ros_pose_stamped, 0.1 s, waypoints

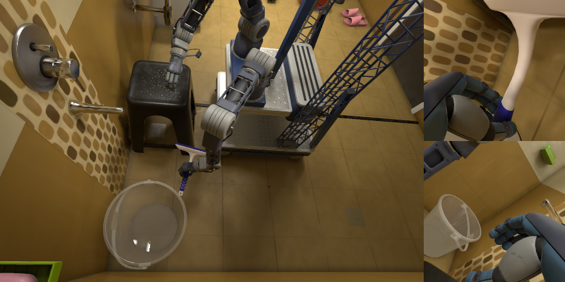R 555 200 571, 10 39 -92, 16 90 40, 54, tips 13 6 105, 18 72 106, 3 73 105, -10 73 102. L 483 477 192, 13 24 -96, -97 24 -7, 21, tips 12 -19 105, 18 -52 106, 3 -53 105, -10 -49 103. Camera 477 851 1329, -10 -45 -89, -99 -1 12
right_pose: {position: {x: 0.5553, y: 0.2002, z: 0.5710}, orientation: {x: 0.090, y: 0.975, z: 0.203, w: 0.031}}
right_gripper: {position: 0.0536}
right_thumb: {thumb_x: 0.0126, thumb_y: 0.0062, thumb_z: 0.1047}
right_index: {index_x: 0.0177, index_y: 0.0722, index_z: 0.1056}
right_middle: {middle_x: 0.0034, middle_y: 0.0726, middle_z: 0.1054}
right_ring: {ring_x: -0.0104, ring_y: 0.0731, ring_z: 0.1022}
left_pose: {position: {x: 0.4826, y: 0.4768, z: 0.1919}, orientation: {x: -0.612, y: 0.778, z: 0.054, w: 0.127}}
left_gripper: {position: 0.0214}
left_thumb: {thumb_x: 0.0122, thumb_y: -0.0185, thumb_z: 0.1046}
left_index: {index_x: 0.0181, index_y: -0.0517, index_z: 0.1055}
left_middle: {middle_x: 0.0031, middle_y: -0.0534, middle_z: 0.1049}
left_ring: {ring_x: -0.0103, ring_y: -0.0485, ring_z: 0.1025}

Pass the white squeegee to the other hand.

right_pose: {position: {x: 0.5474, y: 0.2360, z: 0.5769}, orientation: {x: 0.009, y: 0.985, z: 0.149, w: 0.087}}
right_gripper: {position: 0.0539}
right_thumb: {thumb_x: 0.0127, thumb_y: 0.0057, thumb_z: 0.1047}
right_index: {index_x: 0.0176, index_y: 0.0724, index_z: 0.1056}
right_middle: {middle_x: 0.0034, middle_y: 0.0732, middle_z: 0.1053}
right_ring: {ring_x: -0.0105, ring_y: 0.0739, ring_z: 0.1023}
left_pose: {position: {x: 0.4670, y: 0.4501, z: 0.2648}, orientation: {x: -0.540, y: 0.834, z: 0.007, w: 0.111}}
left_gripper: {position: 0.0069}
left_thumb: {thumb_x: 0.0129, thumb_y: -0.0351, thumb_z: 0.1002}
left_index: {index_x: 0.0171, index_y: -0.0419, index_z: 0.1017}
left_middle: {middle_x: 0.0034, middle_y: -0.0493, middle_z: 0.1031}
left_ring: {ring_x: -0.0105, ring_y: -0.0460, ring_z: 0.1015}
